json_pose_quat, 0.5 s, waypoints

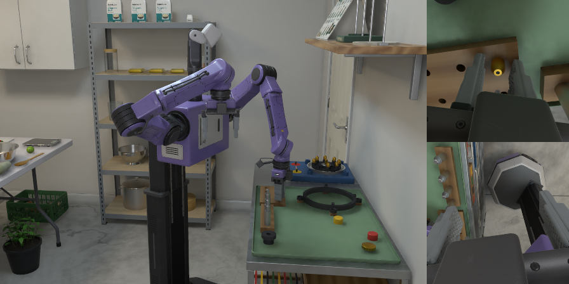R 346 -295 359, 0 0 -100, -81 -59 0, 94. L 440 31 41, 0 0 -100, 8 -100 0, 31. Base. Camera 1060 -1536 705, -50 83 -25, 86 51 0
{"right": {"position": [0.346, -0.295, 0.359], "rotation": [0.000, -0.892, 0.453, 0.000], "gripper": 0.094}, "left": {"position": [0.440, 0.031, 0.041], "rotation": [0.001, 0.999, 0.038, -0.002], "gripper": 0.031}, "base": [0.000, 0.000, 0.000]}

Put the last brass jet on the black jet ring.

{"right": {"position": [0.345, -0.295, 0.359]}, "left": {"position": [0.440, 0.031, 0.035], "rotation": [0.001, 0.999, 0.038, -0.001], "gripper": 0.000}}
